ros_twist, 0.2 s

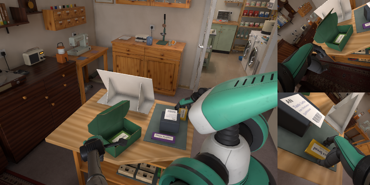R 449 -466 24, 0 0 -100, 91 43 0, 53, tips 15 13 124, 24 81 125, 6 81 125, -10 40 61, -21 40 55. L 442 237 170, 10 -16 -98, -86 47 -17, 30, tips 14 -24 124, 24 -69 125, 6 -69 125, -10 -40 66, -21 -39 60. Base. Camera -40 539 791, 59 -64 -49, -72 -69 3

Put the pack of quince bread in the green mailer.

right_twist: {linear: {x: 0.000, y: 0.000, z: 0.000}, angular: {x: 0.00, y: 0.00, z: 0.00}}
right_gripper: {position: 0.038}
right_thumb: {thumb_x: 0.000, thumb_y: 0.000, thumb_z: 0.000}
right_index: {index_x: 0.000, index_y: 0.000, index_z: 0.000}
right_middle: {middle_x: 0.000, middle_y: 0.000, middle_z: 0.000}
right_ring: {ring_x: 0.000, ring_y: 0.000, ring_z: -0.005}
right_little: {little_x: -0.003, little_y: 0.000, little_z: -0.008}
left_twist: {linear: {x: 0.000, y: 0.000, z: 0.000}, angular: {x: 0.00, y: 0.00, z: 0.00}}
left_gripper: {position: 0.030}
left_thumb: {thumb_x: 0.000, thumb_y: 0.000, thumb_z: 0.000}
left_index: {index_x: 0.000, index_y: 0.000, index_z: 0.000}
left_middle: {middle_x: 0.000, middle_y: 0.000, middle_z: 0.000}
left_ring: {ring_x: 0.000, ring_y: 0.000, ring_z: 0.000}
left_little: {little_x: 0.000, little_y: 0.000, little_z: 0.000}
cmd_vel: {linear: {x: 0.000, y: 0.000}, angular: {z: 0.00}}
